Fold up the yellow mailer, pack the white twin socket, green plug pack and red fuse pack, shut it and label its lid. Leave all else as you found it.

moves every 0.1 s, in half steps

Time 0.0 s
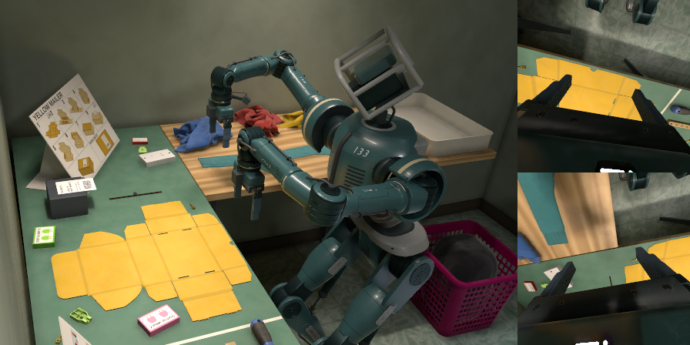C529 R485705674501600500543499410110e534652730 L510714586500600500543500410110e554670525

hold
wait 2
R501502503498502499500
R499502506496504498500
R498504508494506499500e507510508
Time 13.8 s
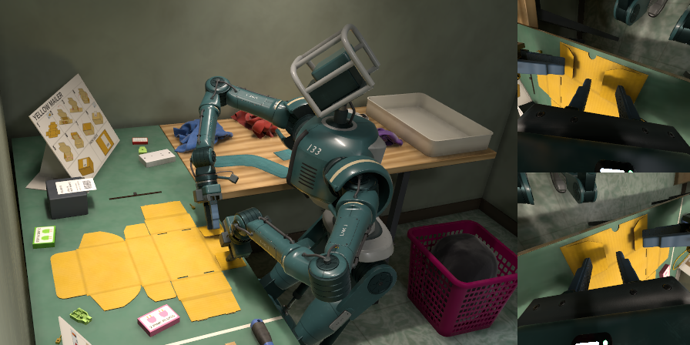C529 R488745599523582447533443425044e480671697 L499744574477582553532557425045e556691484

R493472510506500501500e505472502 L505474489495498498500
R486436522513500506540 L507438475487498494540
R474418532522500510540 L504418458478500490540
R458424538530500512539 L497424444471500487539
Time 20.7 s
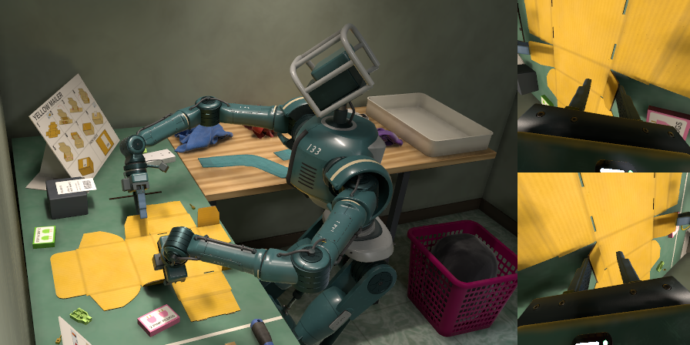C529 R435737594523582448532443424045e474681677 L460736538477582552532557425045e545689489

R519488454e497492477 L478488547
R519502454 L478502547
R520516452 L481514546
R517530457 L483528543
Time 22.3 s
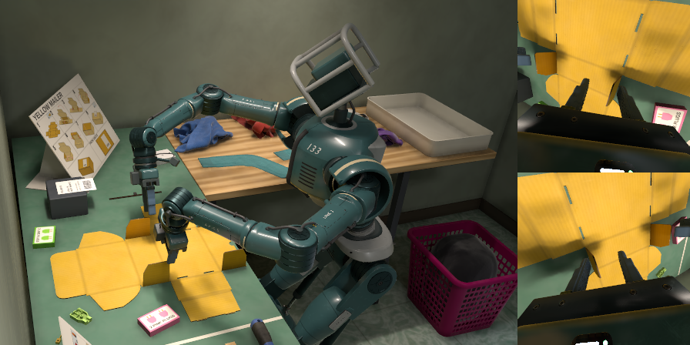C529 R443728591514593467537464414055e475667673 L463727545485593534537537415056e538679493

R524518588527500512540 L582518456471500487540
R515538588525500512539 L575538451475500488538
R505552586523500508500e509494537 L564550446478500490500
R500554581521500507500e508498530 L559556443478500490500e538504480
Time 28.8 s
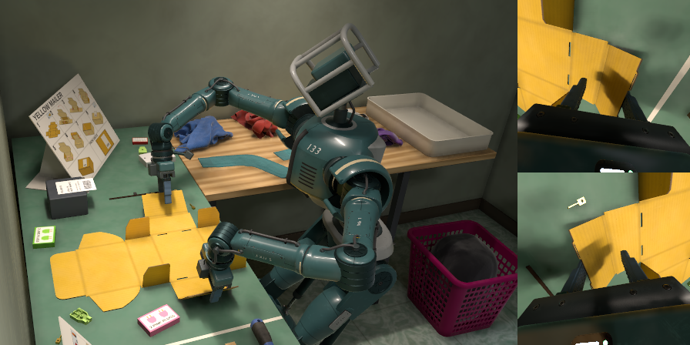C529 R448739623513594468537465414060e482672702 L489738528486594532537535414060e566679480

R527458437491500496500 L473458563509500504500e467488509
R529458432485500493500e493492481 L471458568515500507500
R529458432482500492500e491496481 L471458568519500507500
R531456428478500490500e490496478 L470458570523500508500
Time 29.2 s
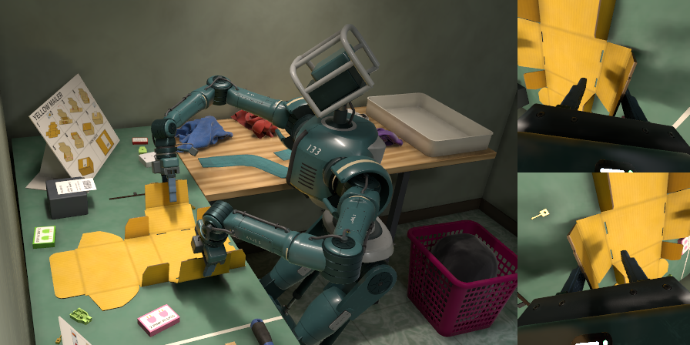C529 R454729609517590459535456417060e481670698 L484728542483590540535544417060e558676482

R533464423478500490500 L465464576524500511500
R532470420479500493500 L464470578520500509500
R532482420486500496500 L466482579513500506500
R531494428495500498500 L469494572
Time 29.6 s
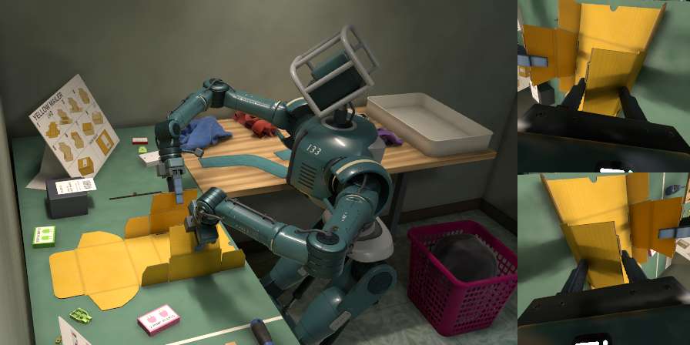C529 R462722592522582448533443424060e478670690 L476721559478582552532557424060e549677486

R518500456 L482502544
hold
R500500500 L500500500
hold
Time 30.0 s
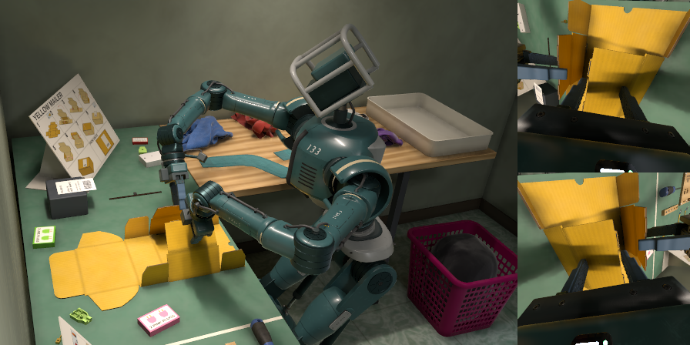C529 R464722586523582448532443425060e477670686 L474722564478582553532557425060e545677488

hold
R500502500
hold
R500504500
hold
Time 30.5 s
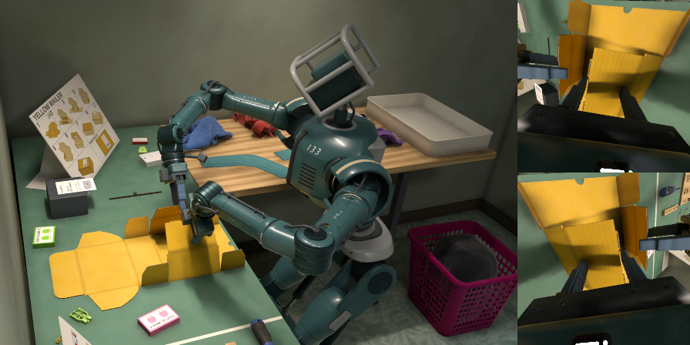C529 R464723587523582447532443425060e477670686 L474721564478582553532557425060e545677488

hold
hold
R487494534509500504500e507480514 L514494465491500496500
R471484568518500508500e513466528 L528484429480500491500
R467474582524500511500e515464529 L536474417475500488500
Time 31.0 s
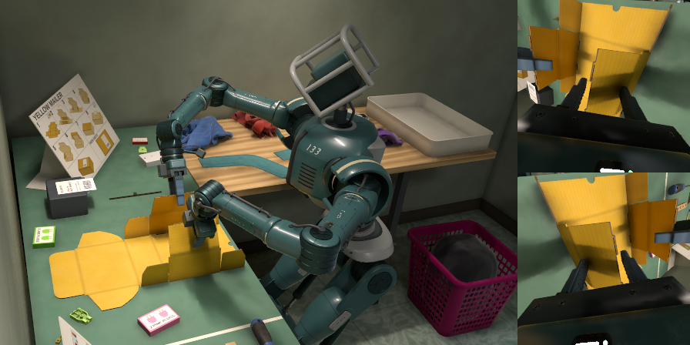C529 R461721594520586453534449421060e478667690 L477720557480586547534551421060e548674486

R467468582528500511500e515460520 L537466420473500488500
R471458568532500512500 L533454432468500488500
R480452548531498514524 L534450454466500487460
R493466521525488513500 L551468495469500486460
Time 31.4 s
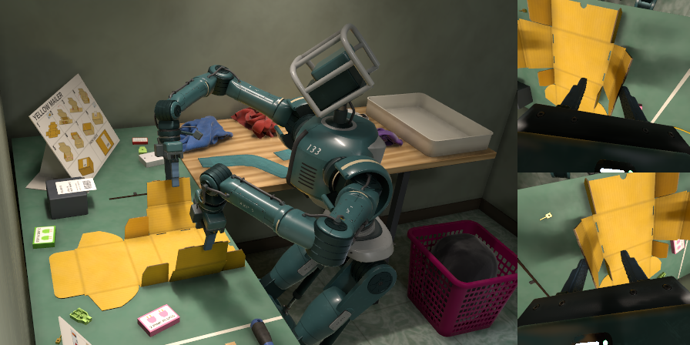C529 R455712609511596473539471412064e481657692 L485711542489596526538528412060e552667486

R503488499517476510500 L569492532473500488460e491466511
R508502486512470508500 L579508549475500488460
R514506480507468508500 L580516556476500489460
R515508476507466508500 L576528559482500492467
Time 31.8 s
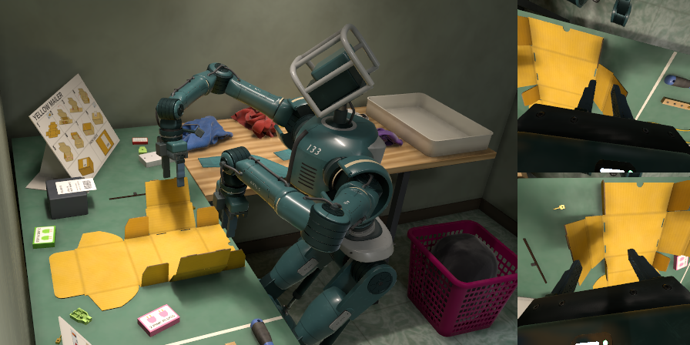C529 R456711607509598484555482419084e480655685 L499711550496600508540509409028e549661489

R514510474507466508500 L570542558487500494500
R514510474507466508500 L563558555e468498518
R514510474507466508500 L554568551e465512519
R516510474507466508500 L540578538e466526517
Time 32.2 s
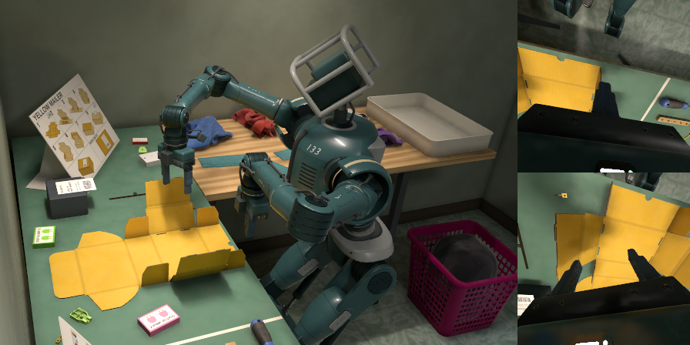C529 R459713602506599492575490435084e478655677 L514721562500600499540500408000e541661493

R514512474507466508500e498492462 L524584524
R514514474507466508500 L510572511
R513514475507466508500 L501554503
R511522476505466504500 L498528499
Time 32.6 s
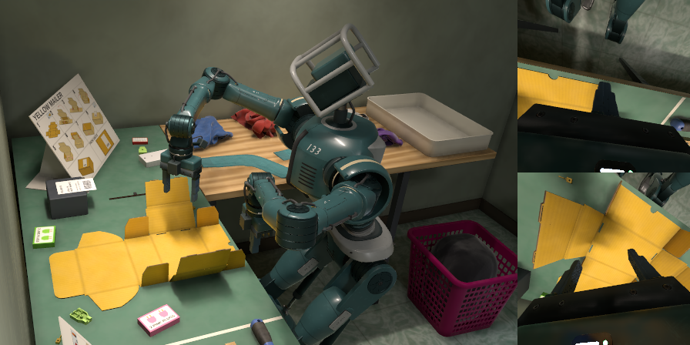C529 R463716595501600499592499460084e478654670 L518739567500600500540500408000e535668495

R511530472501466503500
R511536472499466502500
R509538476500466500500
R509540476500464500500
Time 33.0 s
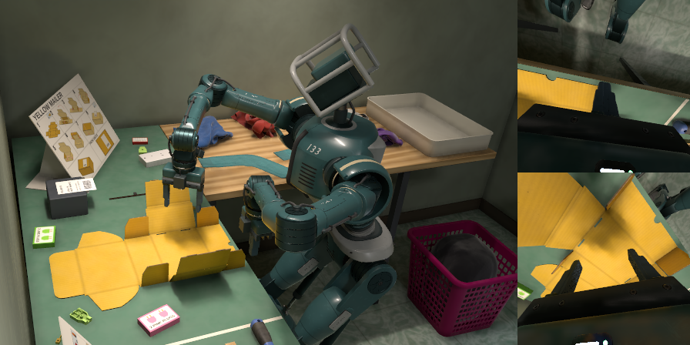C529 R465724590500600500599500485084e476659664 L518740566500600500540500408000e535669495

R507540475500464500500
R506540477500464500500e497520472
R507542479500464500500e498518475
R507544481499466502500
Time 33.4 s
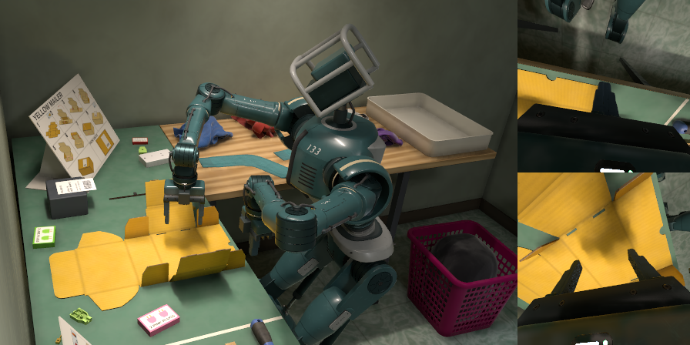C529 R467733584500600500599500513084e475664658 L518740566500600500540500408000e535669495

R504548486500466500500
R504548491500466500500
R502542495500472500500
R502526496500484500500
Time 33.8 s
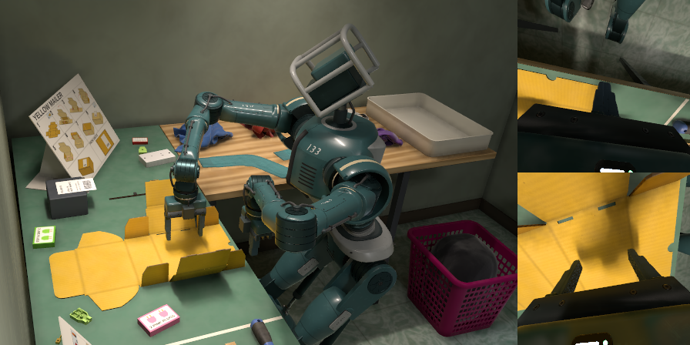C529 R468743582500600500593500537084e475670655 L518740566500600500540500408000e535669495

hold
hold
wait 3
R500498500
hold
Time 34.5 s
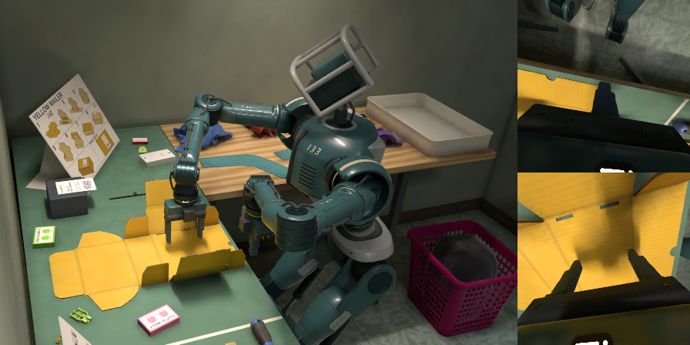C529 R468744582500600500592500539084e475671655 L518740566500600500540500408000e535669495

hold
hold
R496522500 L495512496500502500500
R491544500 L490524493
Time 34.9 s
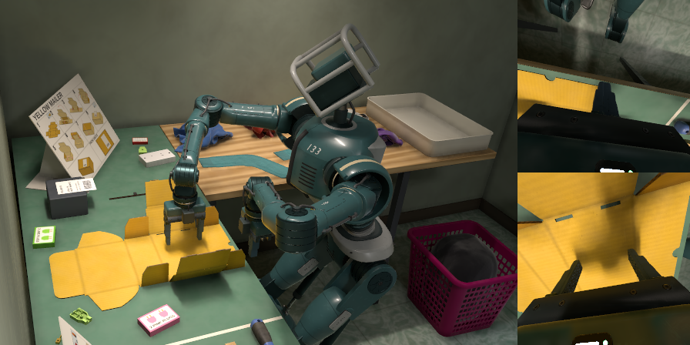C529 R467747582500600500592500539084e475672655 L517742566500600500539500408000e535669495

R492550498 L488520492
R496538498e501514489 L488506492
R500530500e501506494 L487486494
Re500510500 L480468491
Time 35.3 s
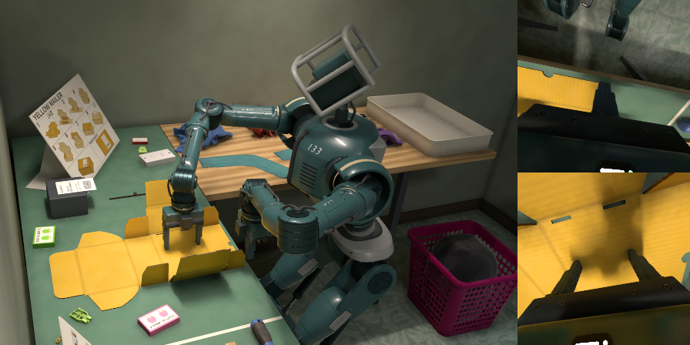C529 R467750582501600500592499539084e475674653 L515742565500600500539500408000e536670494

L471456487
L463454485
L452458480
L443470476
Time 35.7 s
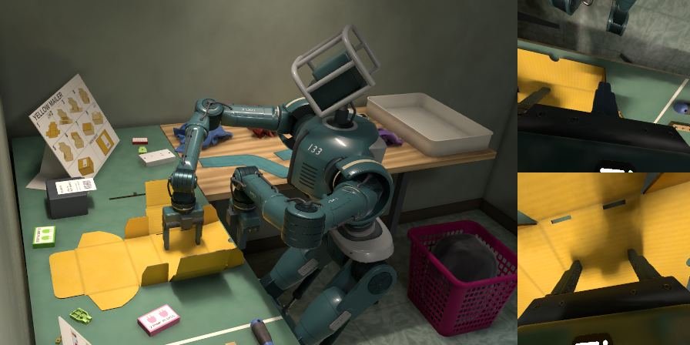C529 R467750582501600500592499539084e475674653 L508731562500600501539500408000e538666494

L437484473
L436496473
L437508473
L442518478e487502509
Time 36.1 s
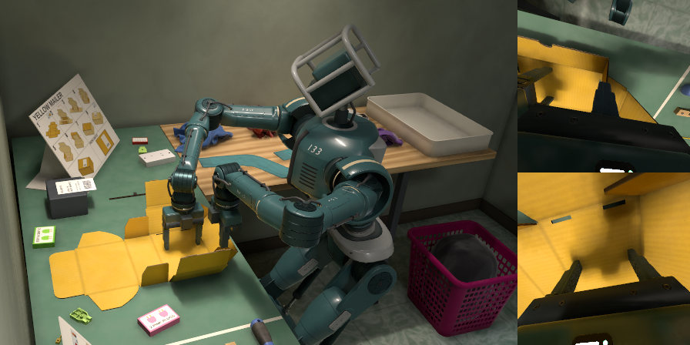C529 R467750582501600500592499539084e475674653 L495728557500600500539501408000e537666494

L447526482
L454524485
L467496485
L473464483
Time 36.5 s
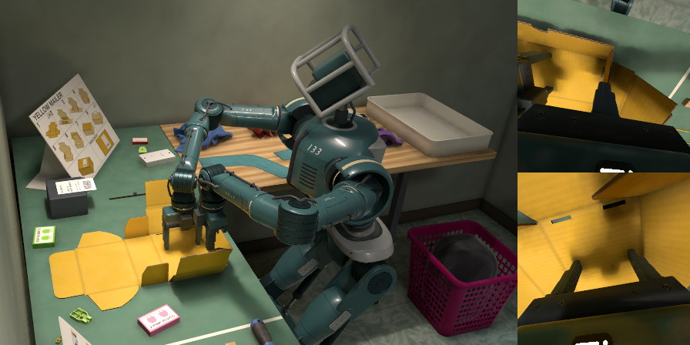C529 R467750582501600500592499539084e475674653 L487727554500600500539500408000e535665496

L446462473
L418486463
L405504459
L405508459498500499500e460506534
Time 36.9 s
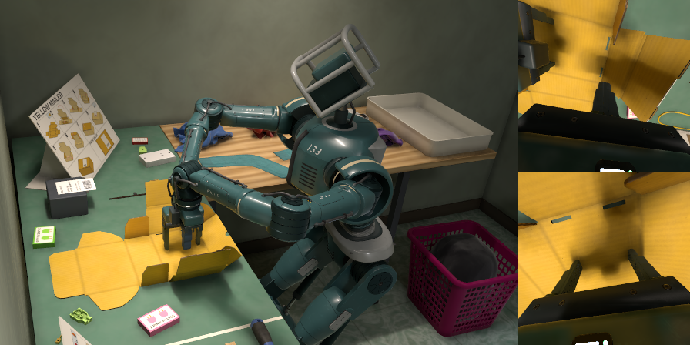C529 R467750582501600500592499539084e475674653 L470724546500600501539500408000e531666499

R500530500499500502500 L404508460e460504539
L400508459e454510547
L401510457e451514554
L407516462
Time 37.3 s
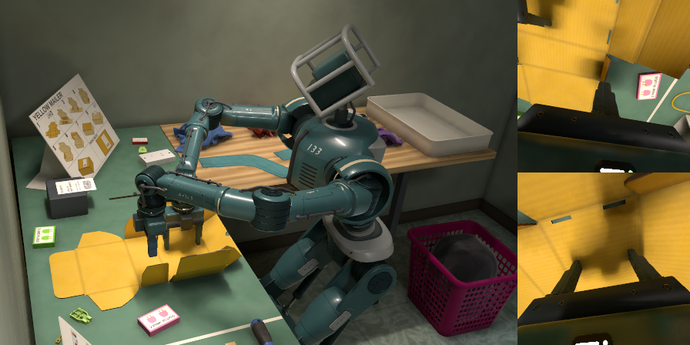C529 R467750582500600500592500539084e475674653 L449725537500600500539500408000e521668510

L432542471
L458570481
L480572491
L491556496
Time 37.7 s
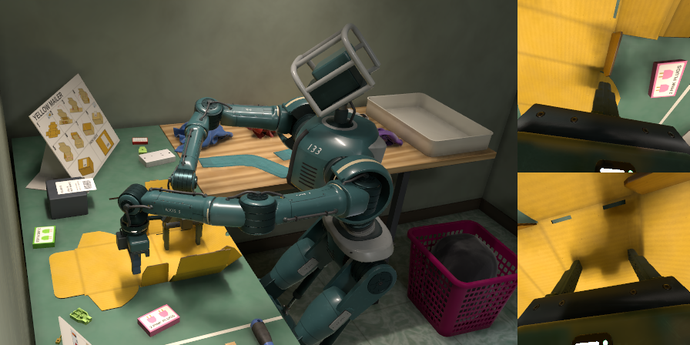C529 R467750582500600500592500539084e475674653 L442738534500600500539500408000e515676518

L496532498
hold
hold
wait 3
L496506498
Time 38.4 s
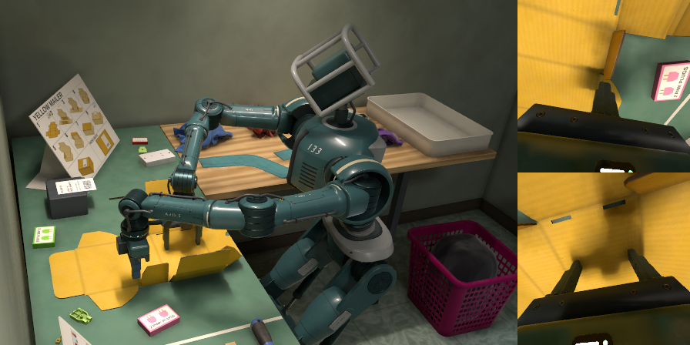C529 R467750582501600500592499539084e475674653 L441740534499600500539500408000e515677518

hold
L496504498
hold
hold
L498514499
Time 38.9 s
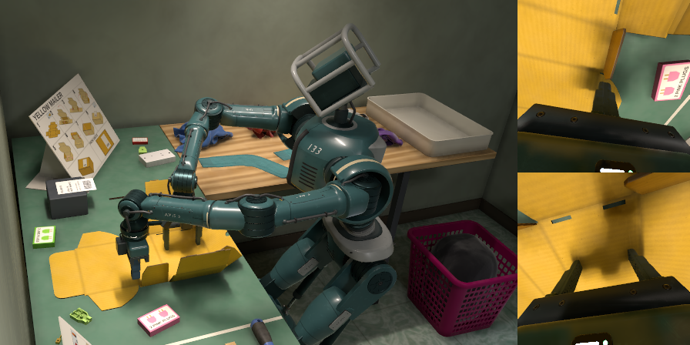C529 R467750582500600500592499539084e475674653 L441740533500600500539500408000e514678518

L498524499
L500522500
L504510502
L511488505
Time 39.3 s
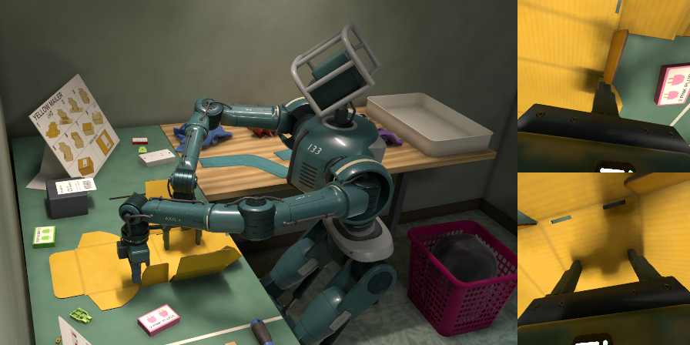C529 R467750582501600500592499539084e475674653 L442743534499600500539500408000e515679517

L516468507e511474481
L524458511e515468476
L535460516e522468471
L544466518499500502500e531470461
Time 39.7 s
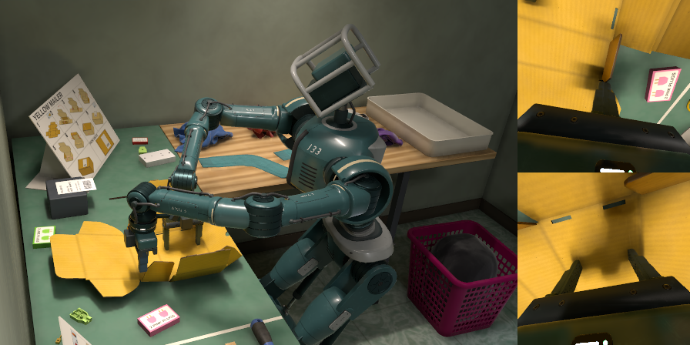C529 R467750582501600500592499539084e475674653 L447734536498600499539500408000e518673512

L554474522498500505500e538472456
L560492527497500507500e540480457
L558502527496500509500
L556514526496502509500
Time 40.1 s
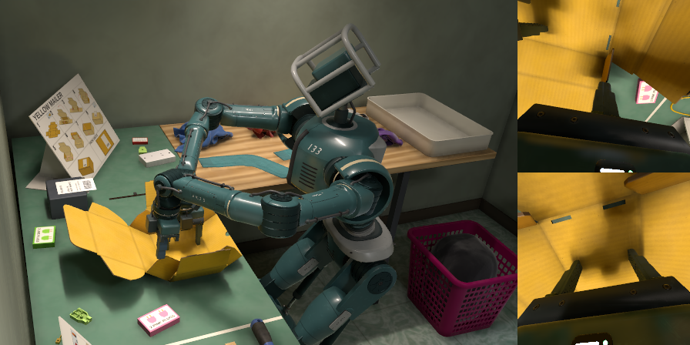C529 R467750582501600500592500539084e475674653 L458727541489599496539500408000e527667503

L552522526496502509500
L546530523496500509500
L539534520497500507500
L533534515
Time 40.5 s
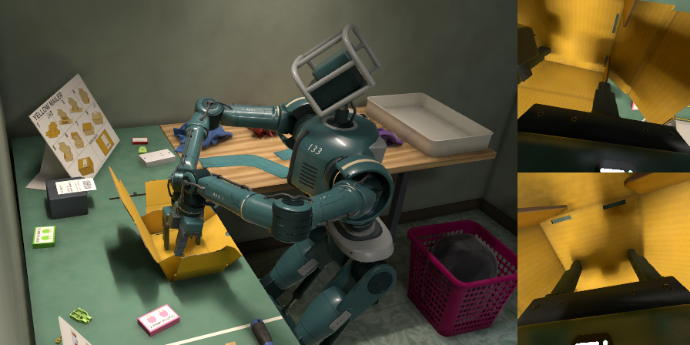C529 R467750582501600500592500539084e475674653 L468729546480598492539500408000e532666498

L525532512
L523528508e503502497
L516524503
L506520501
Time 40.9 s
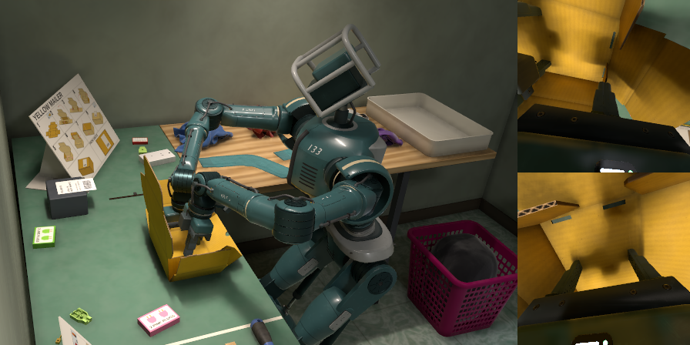C529 R467750582501600500592500539084e475674653 L474732549480598492539500408000e533666497

hold
L497514497
hold
R500524500499500502460
R501498503499500502460
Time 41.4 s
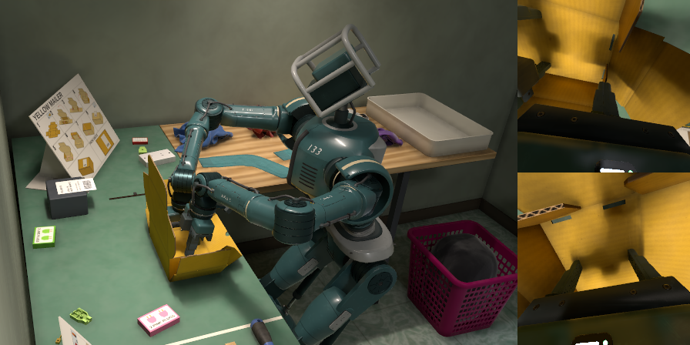C529 R467750582500600500592500539083e475674653 L474732549480598492539501408000e533666497

R504466506499500502460
R504430511499502502463
R510414518
R515416529e504450539
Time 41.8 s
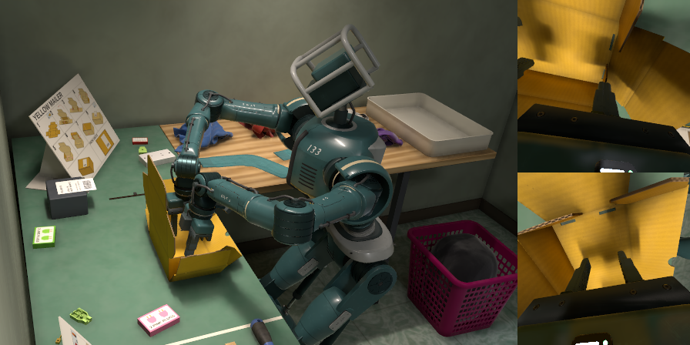C529 R468740584500600500592500539050e475667658 L474732549481598492539501408000e533666497

R519426540e506450549
R524446557e507462562
R527470570e508476574
R526492578
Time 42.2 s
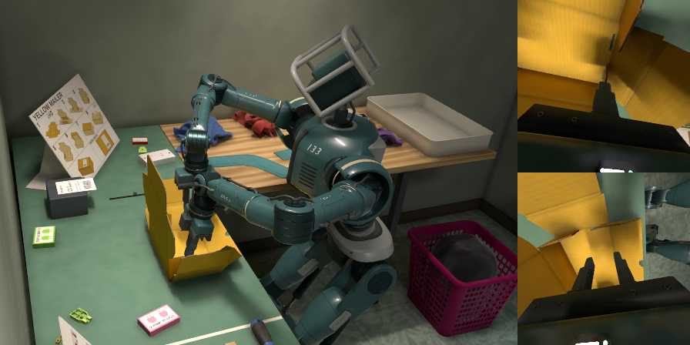C529 R474725597499600500592501539036e476659671 L474732549480598492539501408000e533666497

R521510574
R513524552
R505532528
R494528508
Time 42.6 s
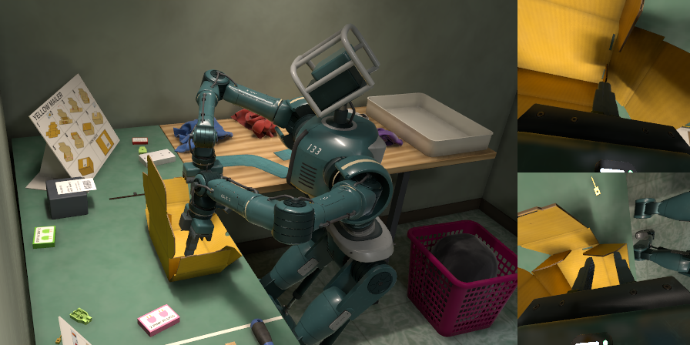C529 R477729609499600500592501539036e478661683 L474732549480598492539501408000e533666497

R486516498
R470504488
R454498481
R444504474e494504471
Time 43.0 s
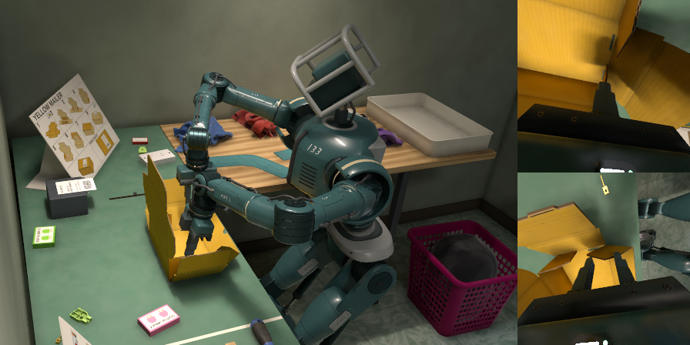C529 R471729607500600500592500539036e477662681 L474732549480598492539501408000e533666497

R438512472e493506466
R442522473e492514465
R449530477e492522470
R468528483e495516478
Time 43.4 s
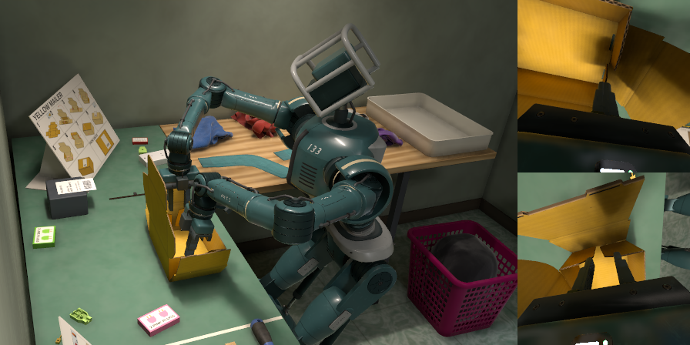C529 R460731601500600500592500539036e475664674 L474732549480598492539500408000e533666497

R484524491
R495518496
hold
hold
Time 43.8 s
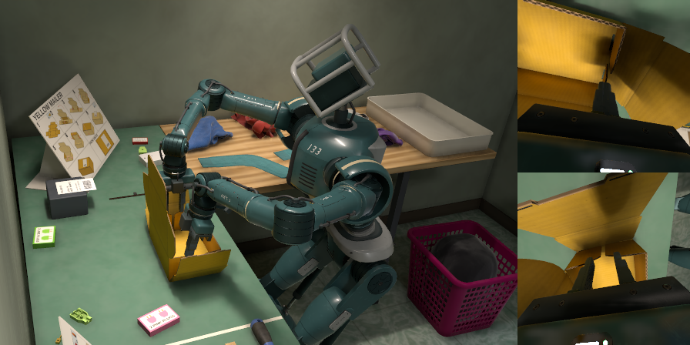C529 R457732600500600500592500539035e475665672 L474732549480598492539500408000e533666497

L505482498
L514448498503500499500
L524424496511500501500
R502514501 L534418487518500499540
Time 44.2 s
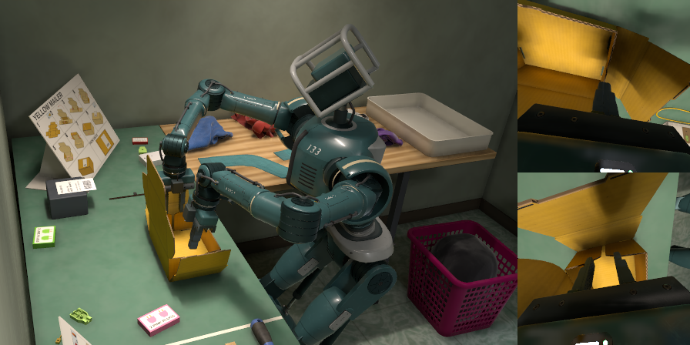C529 R457732600500600500592500539036e475665672 L477722548481598496539504408000e538663495

L539424476522502499540
L542432466524502500540e582494456
L540460446522502499540
L533486427522502499540
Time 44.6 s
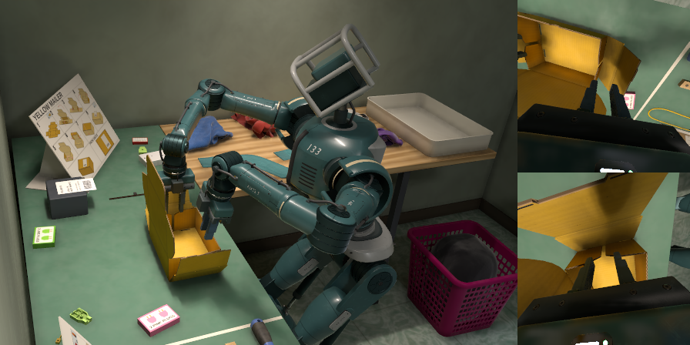C529 R457732600500600500592501539036e475665672 L485708542480597511538518409024e555662485

L531502417522502499532
L529512418522502501500
L523534431522504499500
L516556446522504499500
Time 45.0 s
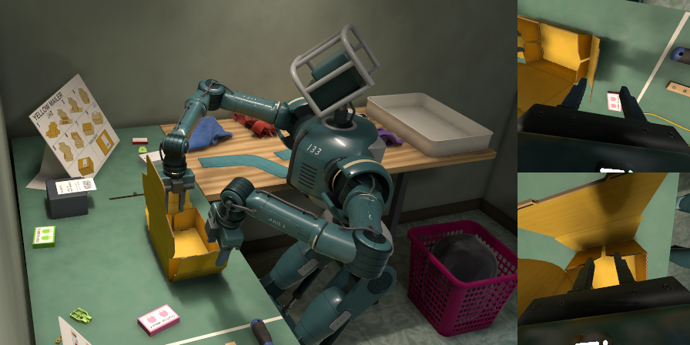C529 R457732600499600500592501539036e475665672 L493711523480593530535536413060e573671480

L506572468520502500500
L500578487520500500500
L497566497515502500500
L497550497511502501500
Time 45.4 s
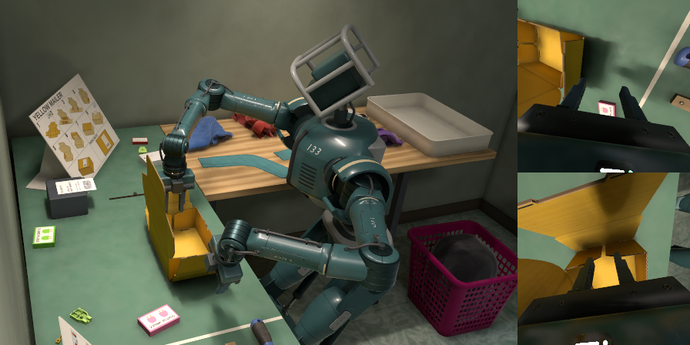C529 R457732600499600500592501539036e475665672 L493726519480588544534548419060e578677479

L499526497
L500508500
hold
hold
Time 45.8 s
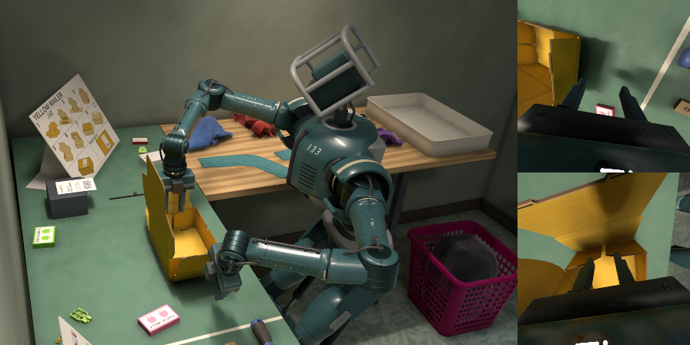C529 R457732600499600500592501539036e475665672 L493729519480587546533550420060e578678479

hold
L498500499
L489500519e486492502
L472502557e461486504
L460498583e439490507
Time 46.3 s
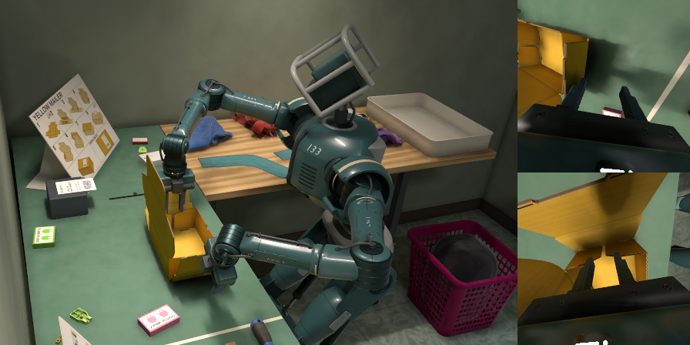C529 R457732600499600500592501539036e475665672 L489729527480587546533550420060e574677479

L461490585e435490512
L466486579
L471488568
L473490558
